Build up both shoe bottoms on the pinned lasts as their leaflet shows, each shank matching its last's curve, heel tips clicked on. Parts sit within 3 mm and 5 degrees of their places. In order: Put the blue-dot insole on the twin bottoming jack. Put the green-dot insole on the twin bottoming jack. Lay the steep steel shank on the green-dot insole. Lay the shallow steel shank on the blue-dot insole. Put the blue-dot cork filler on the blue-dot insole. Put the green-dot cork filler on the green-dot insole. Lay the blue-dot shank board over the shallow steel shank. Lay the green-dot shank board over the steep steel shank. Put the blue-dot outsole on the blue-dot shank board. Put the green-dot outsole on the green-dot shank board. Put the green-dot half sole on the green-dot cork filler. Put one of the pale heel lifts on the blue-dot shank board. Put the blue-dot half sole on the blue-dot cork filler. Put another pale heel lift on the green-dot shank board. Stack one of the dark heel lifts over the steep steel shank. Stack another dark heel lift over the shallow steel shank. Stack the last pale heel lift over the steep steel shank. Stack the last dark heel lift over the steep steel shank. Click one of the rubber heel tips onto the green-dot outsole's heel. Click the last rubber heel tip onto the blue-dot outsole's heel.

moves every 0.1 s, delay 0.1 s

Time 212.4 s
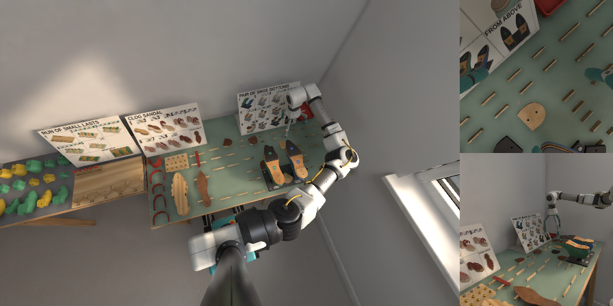C566 R597730399514599503553495416148t500420700i569540700m431540700e616667312

R506483504497500516500
R502491501
hold
hold
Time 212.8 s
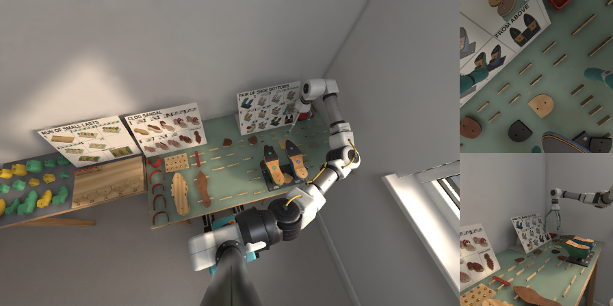C566 R597726400500600500554501416148t500420700i569540700m431540700e616666313

hold
B496501500
B483501500
B468501500
B458502501
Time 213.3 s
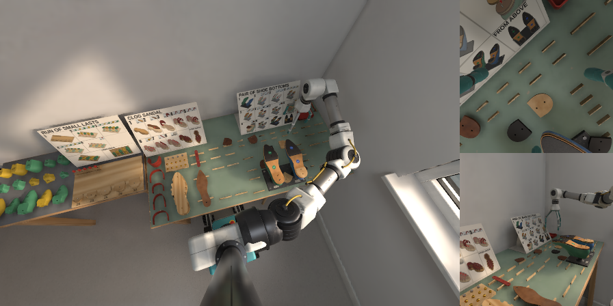C567 R598726399500600500554500416148t500420700i569540700m431540700e617666309

B459502501
B469501500
B486502500
B498510500
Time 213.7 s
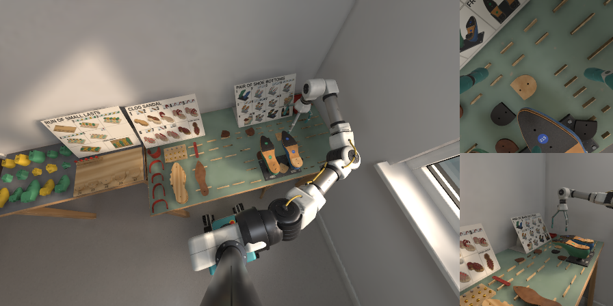C566 R598725401500600501554501416148t500420700i569540700m431540700e616666314

B502525500
B502541500
B503552500
B503554500
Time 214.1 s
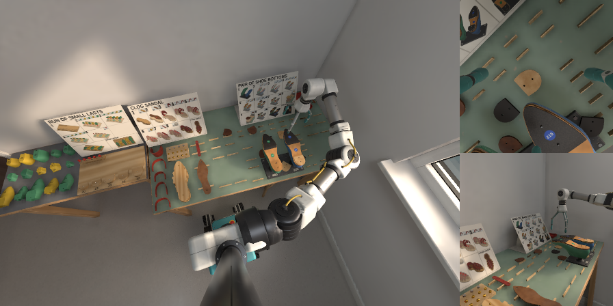C566 R593727399499600500554501416148t500420700i569540700m431540700e607666310

B502547500
B501534500
B501516500
hold
